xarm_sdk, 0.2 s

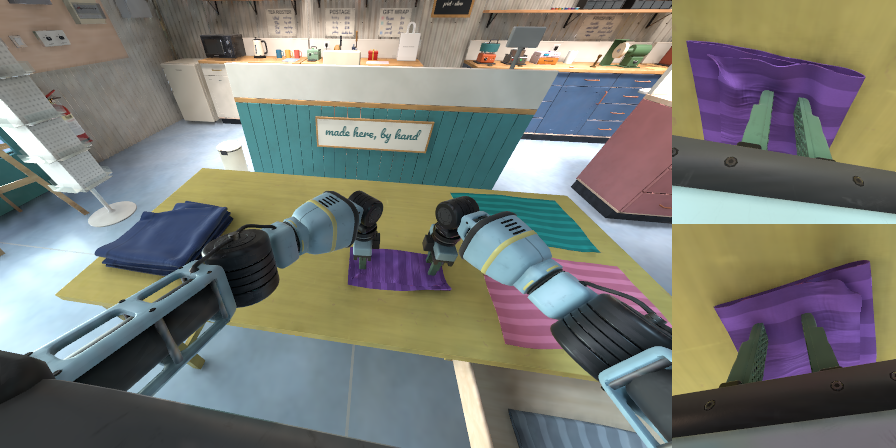R 618 -211 817, 0 0 -100, -100 0 0, 35. L 604 -7 815, 0 -7 -100, 100 0 0, 22. Base. Head 9 43. Camera 171 12 1369, 72 11 -68, 15 -99 0
right.set_servo_cartesian([617.5, -211.0, 817.4, -179.9, 0.1, -90.1])
right.set_gripper_position(268)
left.set_servo_cartesian([604.3, -7.3, 815.5, -179.9, 4.0, 90.2])
left.set_gripper_position(172)
base.move(0.0, 0.0, 0.0)
head.move(8.5, 42.9)

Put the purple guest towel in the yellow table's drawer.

right.set_servo_cartesian([604.4, -197.6, 815.0, -180.0, 0.0, -90.1])
left.set_servo_cartesian([591.7, 7.9, 813.6, -179.8, 4.0, 90.3])
base.move(-0.1, 0.0, 0.0)
